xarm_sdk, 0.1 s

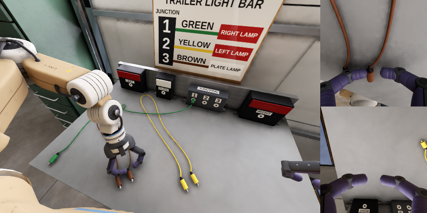R 283 -221 181, 17 0 -99, 0 100 0, 20, tips 0 -18 130, 0 18 130. L 214 181 7, -24 -29 -93, 78 -63 0, 20, tips 0 19 130, 0 -18 130. Base. Head 21 45. Camera 106 29 479, 66 25 -71, 36 -93 0
right.set_servo_cartesian([283.1, -221.5, 180.6, 180.0, 9.8, -179.8])
right.set_gripper_position(132)
right.move_thumb(0.0, -18.3, 130.1)
right.move_index(0.0, 17.8, 130.3)
left.set_servo_cartesian([214.3, 180.8, 6.6, -180.0, 22.1, 51.3])
left.set_gripper_position(137)
left.move_thumb(0.0, 18.6, 129.9)
left.move_index(0.0, -18.3, 130.4)
base.move(0.0, 0.0, 0.0)
head.move(20.8, 45.1)

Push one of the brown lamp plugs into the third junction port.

right.set_servo_cartesian([283.3, -221.7, 180.5, 179.9, 9.8, -179.9])
right.set_gripper_position(133)
right.move_thumb(0.0, -18.5, 130.2)
right.move_index(0.0, 18.1, 130.4)
left.set_servo_cartesian([220.6, 175.4, 0.4, -180.1, 22.0, 51.3])
left.move_index(0.0, -18.3, 130.3)
base.move(0.1, 0.0, 0.0)
